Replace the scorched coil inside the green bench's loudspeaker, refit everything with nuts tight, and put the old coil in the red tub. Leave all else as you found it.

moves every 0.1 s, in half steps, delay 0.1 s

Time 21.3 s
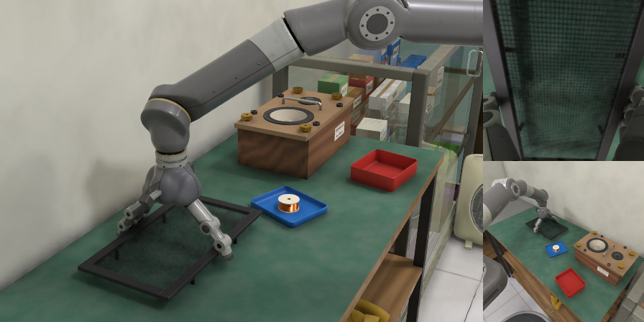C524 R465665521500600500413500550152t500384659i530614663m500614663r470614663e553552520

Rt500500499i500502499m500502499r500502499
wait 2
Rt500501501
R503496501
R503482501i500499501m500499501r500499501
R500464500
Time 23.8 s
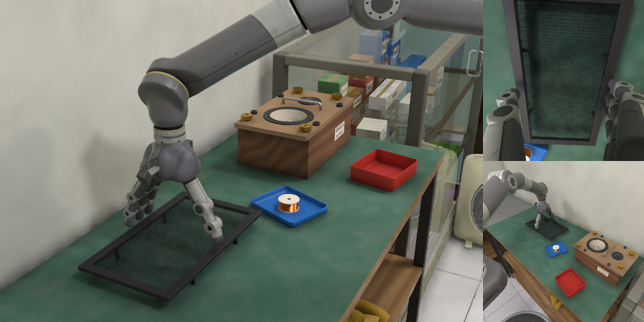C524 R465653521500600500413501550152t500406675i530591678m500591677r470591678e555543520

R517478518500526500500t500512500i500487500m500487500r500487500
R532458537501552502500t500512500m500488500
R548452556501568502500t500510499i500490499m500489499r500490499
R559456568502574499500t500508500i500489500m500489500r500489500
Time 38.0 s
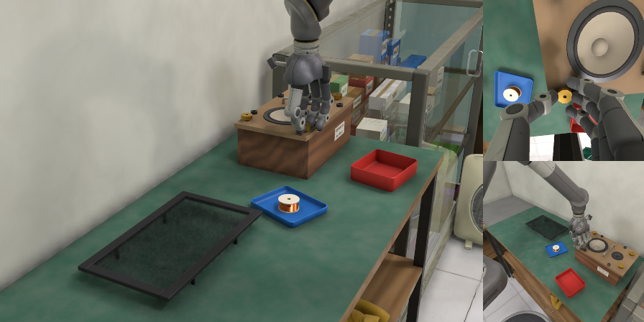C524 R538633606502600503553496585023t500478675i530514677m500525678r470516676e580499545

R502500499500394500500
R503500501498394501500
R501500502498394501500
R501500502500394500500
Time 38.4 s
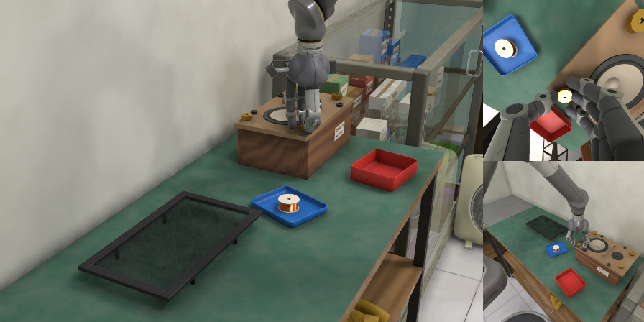C524 R538633606499600504475496597023t500478675i530514677m500525678r470516676e586494553

R500500500500394500500
R500500500498394501500
R498500501497394499500
R498500501499394498500
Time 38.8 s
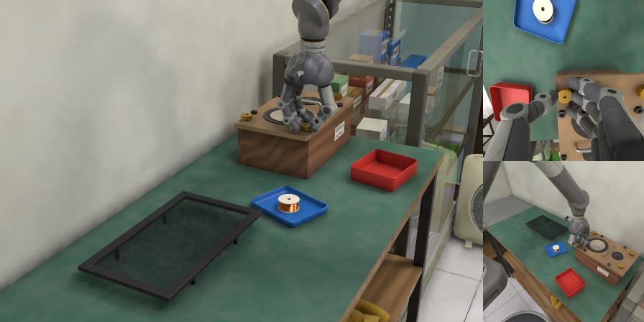C524 R539633606497600502413496548023t500478675i530514677m500524678r470516676e593492561

R498500501500394500500
R498500501498394501500
R497500499497394499500
R497500499500394500500
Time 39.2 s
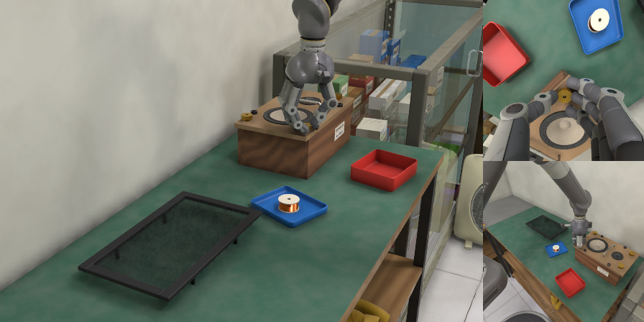C524 R539633607496600499405496470023t500478675i530514677m500524678r470516676e599493570

R497500499500394500500
R499500498500394500500
R499502498499394498500
R499500498499420498500
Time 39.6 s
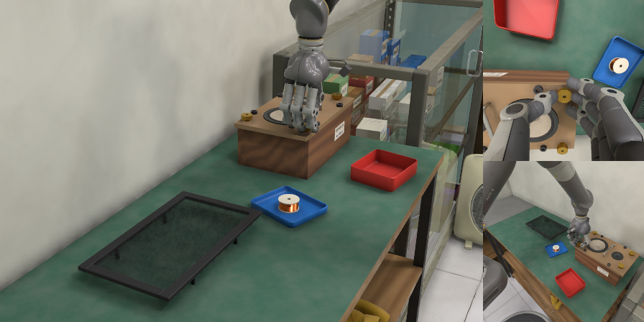C524 R538633607498600497456497410023t500478675i530514677m500524678r470516676e604495578

R499500498500462500500
hold
R501500497
hold
Rt500504499m500495499
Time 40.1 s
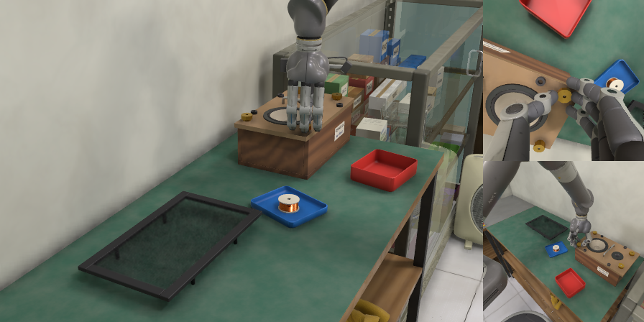C524 R538633607499600497482497402023t500478675i530514677m500524678r470516676e605497581

R501498497t500499500m500499500
R501494497499508498500t500498500i500502500m500502500r500502500
R501490497499524498500t500498500i500503500m500503500r500503500
R502490499500550500500t500497500i500505500m500504500r500505500
R502496499500582500500t500495500i500510501m500504500r500507501
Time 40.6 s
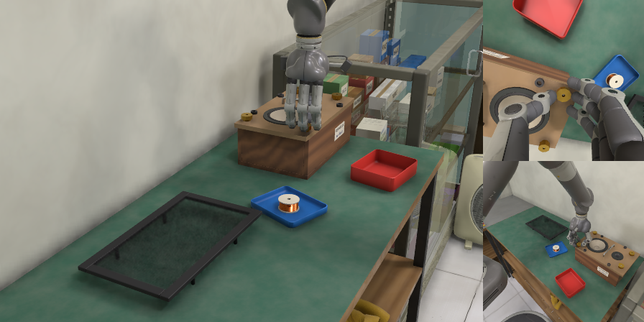C524 R538632607499600497469496405028t500475676i530515677m500526679r470518676e605496580

R502500499500602500500t500496500i500510501m500501500r500507501
R500500500500608500500r500506501
R502498499500610500500r500504501
R502500499502610499500i500502500m500499499
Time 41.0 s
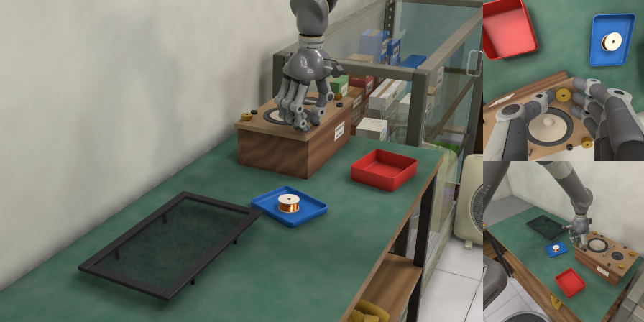C524 R538632606497600498412496453034t500471676i530525678m500528679r470525677e602493574

R501500497502608499500
R500500496500608500500
R501500497500608500500
R500500500500610500500
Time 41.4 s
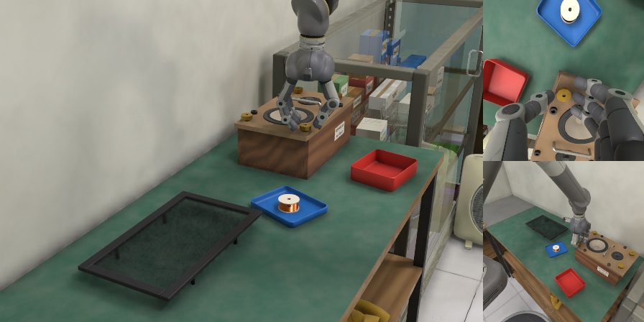C524 R539632606497600501406497534033t500471676i530527678m500527678r470526678e597492565

R499500498500608500500
R498500496500608500500
R499500498500608500500
R498500501502608499500
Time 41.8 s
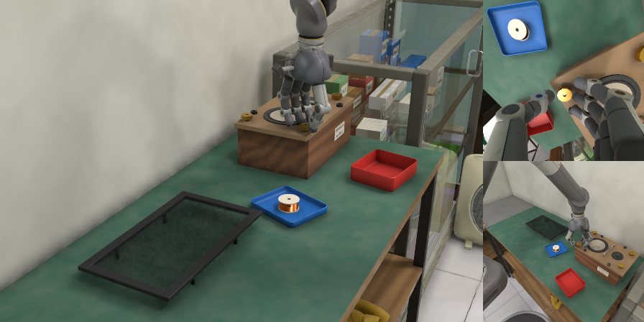C524 R538632606499600503462497592033t500471676i530527678m500527678r470526678e591492557

R498500501502608499500
R497500499500608500500
R497500499500610500500
R498500501500608500500
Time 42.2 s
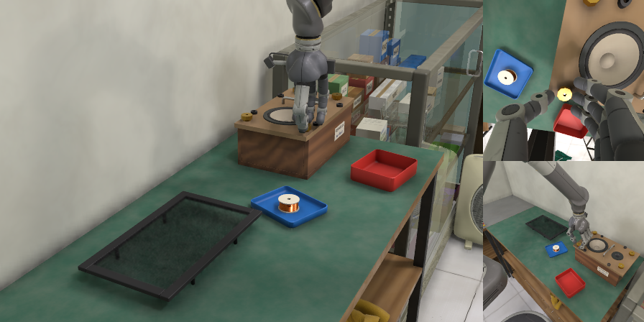C524 R538631606501600503543497590033t500471676i530527678m500527678r470526678e584495548

R498500501502608499500
R499500503502608499500
R499500503500608500500
R499500503500608500500
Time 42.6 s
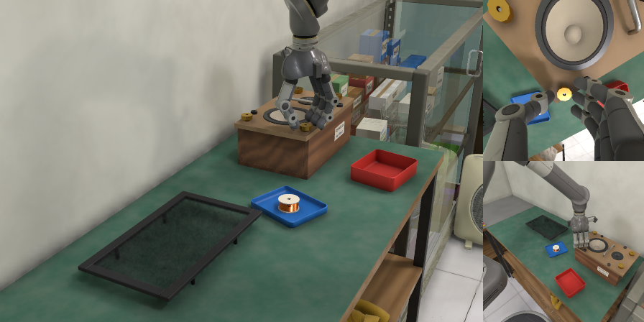C524 R538631606503600501596496529033t500471676i530527678m500527678r470526678e577501540

R501500502500608500500
R501500502500608500500
R501504502500592500500
R501512502500562500500
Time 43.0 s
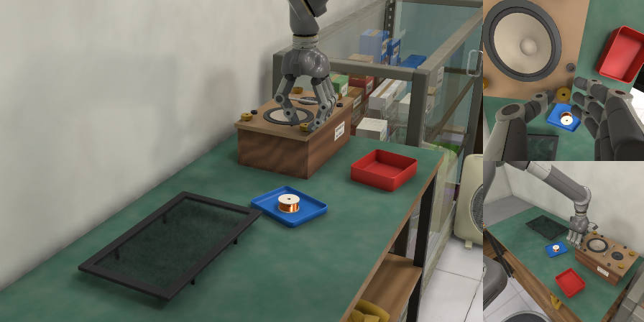C524 R538631606503600498587497450033t500471676i530527678m500527678r470526678e571507533

R501514502500534500500
R500508500
hold
R500498500500500500500
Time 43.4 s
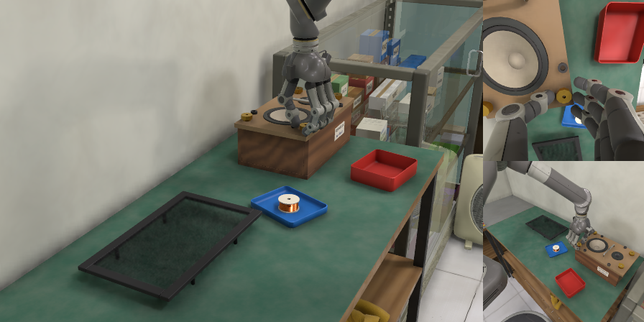C524 R538634606502600497573497432033t500471676i530527678m500527678r470526678e568511531

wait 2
Rt500505500i500493500m500492500r500496500
Ri500491500m500490500
Rt500505500i500496500m500496500r500496500
Rt500505500i500496500m500502500r500496500
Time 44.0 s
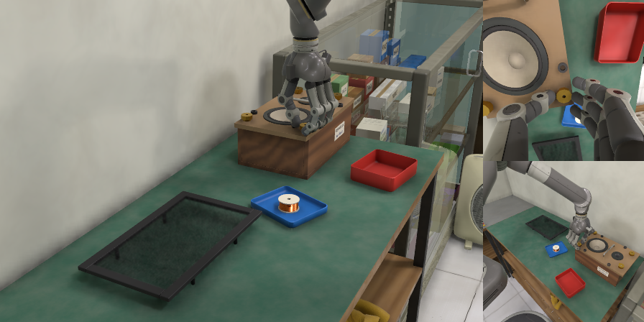C524 R538633606502600497573496432027t500474676i530522678m500524678r470524678e568511531

Rt500500499i500497500r500496500
Rr500496500
Rt500503499i500501500m500496499r500501500
Rt500508498i500499499m500494498r500500499
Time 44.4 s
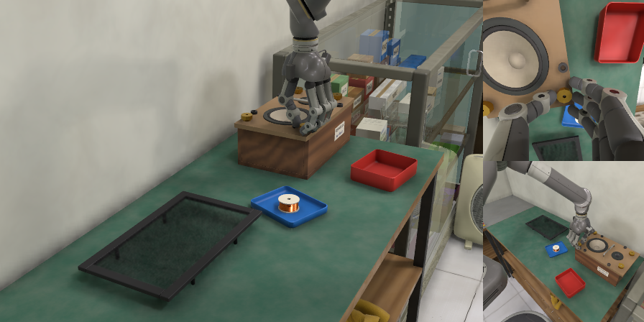C524 R538633607502600497573496432028t500475676i530518678m500526678r470519678e568511531

Rt500512497i500498499m500493498r500498499
Ri500497499m500493498
R502500499500476500500
R501500497500432500500i500498499m500492498
R501500497500402500500r500499500
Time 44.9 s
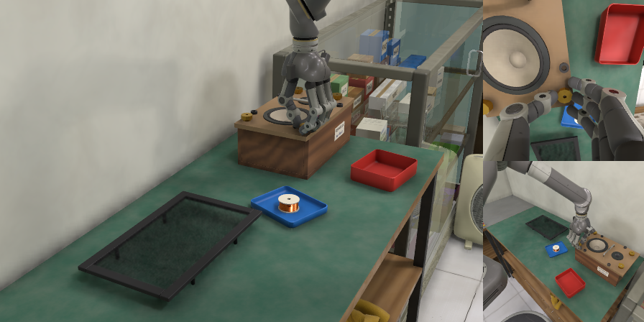C524 R537633607502600498578497437024t500478675i530516677m500525678r470518677e568511532

R503500496500394500500
R503500496500392500500t500509497m500491498
R504500498500392500500e531466536
R504500498500394500500r500499500
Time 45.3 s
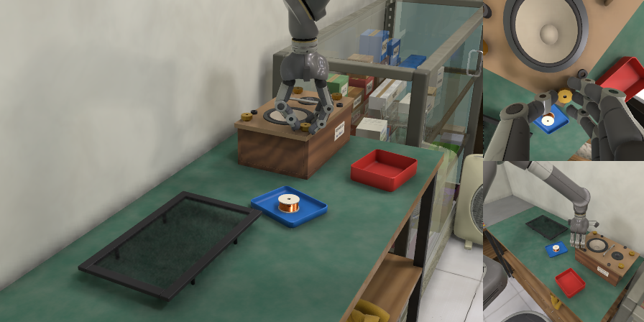C524 R537633606503600500600497509024t500478675i530515676m500525678r470517677e573504538

R502500499500394500500
R502500499500394500500
R503500501500394500500
R503500501500394500500
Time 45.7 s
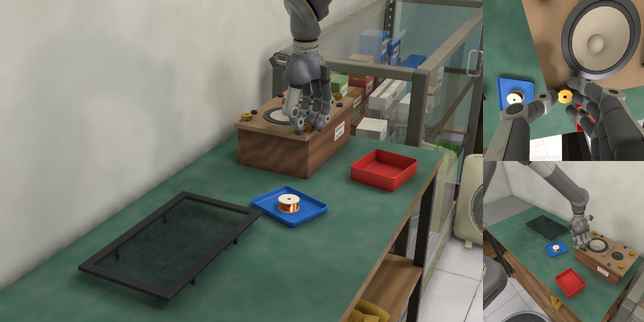C524 R538633606502600503561496579024t500478675i530515676m500525678r470516677e580498545

R503500501498394501500
R501500502498394501500
R501500502500394500500
R501500502500394500500
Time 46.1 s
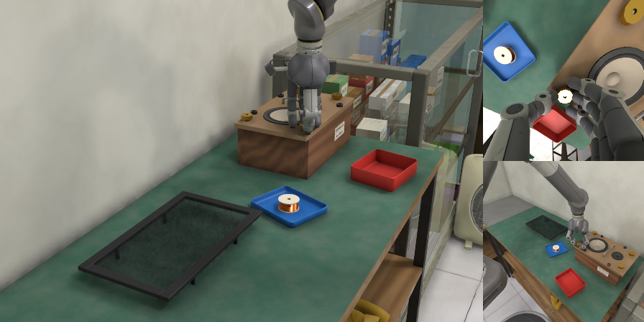C524 R538633606500600504485496599024t500478675i530515676m500525679r470516677e587494553

R501500502498394501500
R499500503498394501500
R498500501500394500500
R498500501500394500500
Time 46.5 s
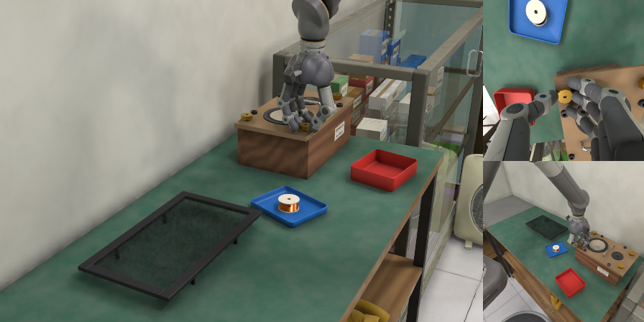C524 R539633606497600502418496557024t500478675i530515676m500525679r470516677e594492562

R498500501499394498500
R497500499499394498500
R497500499497394499500
R497500499498394501500
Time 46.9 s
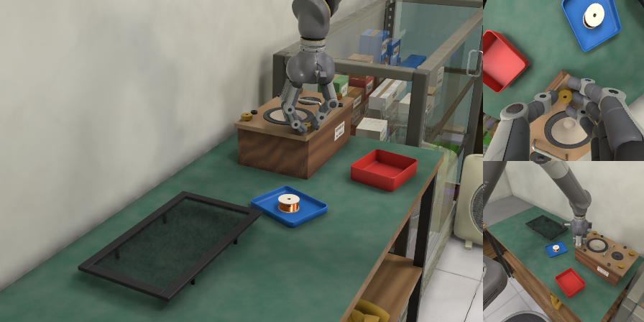C524 R539633607497600500402497480024t500478675i530515676m500525679r470516677e599493571

R496502497500394500500
R496500497500394500500
R498500496499394498500
R498502496499418498500
